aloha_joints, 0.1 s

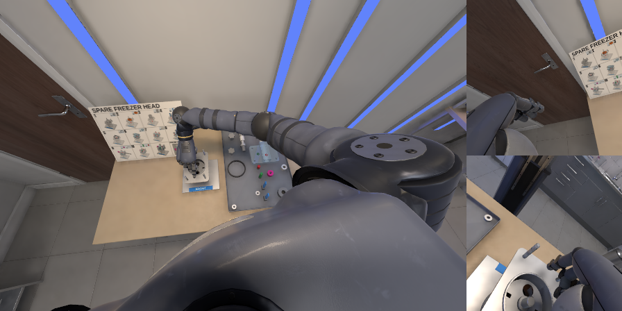R joints 50 12 -68 64 86 -93 -110, 446 -19 153, 1 4 -100, -91 42 1, 71, tips 15 -12 123, 15 105 124, 6 43 75, -10 40 66, -21 40 59. L joints 15 70 29 118 75 -103 18, 415 449 536, 0 0 -100, -100 0 0, 96, tips 15 12 123, 21 -106 124, 4 -106 125, -13 -107 122, -28 -104 102. Torso joints 900. Base. Head -29 62. Camera 106 -30 792, 41 -22 -89, -48 -88 0
[0.253, 1.215, 0.502, 2.066, 1.317, -1.797, 0.311, 1.00, 0.015, 0.012, 0.123, 0.021, -0.106, 0.124, 0.004, -0.106, 0.125, -0.013, -0.107, 0.122, -0.028, -0.104, 0.102, 0.880, 0.202, -1.192, 1.124, 1.507, -1.628, -1.912, 0.74, 0.015, -0.012, 0.123, 0.015, 0.105, 0.124, 0.006, 0.043, 0.075, -0.010, 0.040, 0.066, -0.021, 0.040, 0.059, 0.900, 0.000, 0.000, 0.000, -0.503, 1.089]

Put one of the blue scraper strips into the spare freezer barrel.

[0.254, 1.215, 0.502, 2.066, 1.317, -1.797, 0.310, 1.00, 0.015, 0.012, 0.123, 0.021, -0.106, 0.124, 0.004, -0.106, 0.125, -0.013, -0.107, 0.122, -0.028, -0.104, 0.102, 0.865, 0.196, -1.161, 1.125, 1.481, -1.646, -1.913, 0.74, 0.015, -0.013, 0.123, 0.016, 0.106, 0.124, 0.006, 0.043, 0.075, -0.010, 0.040, 0.066, -0.021, 0.040, 0.059, 0.900, 0.000, 0.000, 0.000, -0.502, 1.088]
